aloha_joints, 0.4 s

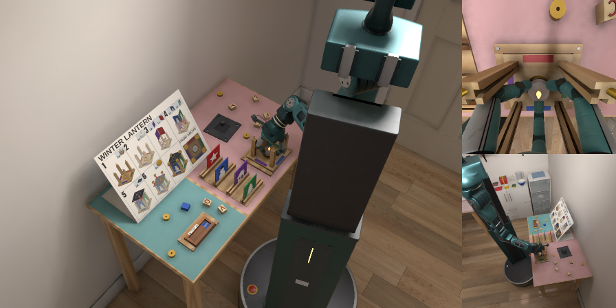R joints -39 -2 88 43 -85 82, 260 254 45, 3 9 -100, 67 -74 -5, 31, tips 0 -23 152, 20 11 152, -22 13 152. Torso joints 812. Base. Camera -913 44 1469, 60 19 -78, 31 -95 1
[-0.687, -0.026, 1.528, 0.749, -1.487, 1.438, 0.21, 0.000, -0.023, 0.152, 0.020, 0.011, 0.152, -0.022, 0.013, 0.152, 0.812, 0.000, 0.000, 0.000]

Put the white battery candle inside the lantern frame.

[-0.686, -0.023, 1.499, 0.752, -1.468, 1.420, 0.11, 0.000, -0.011, 0.147, 0.004, 0.003, 0.145, -0.006, 0.003, 0.145, 0.812, 0.000, 0.000, 0.000]
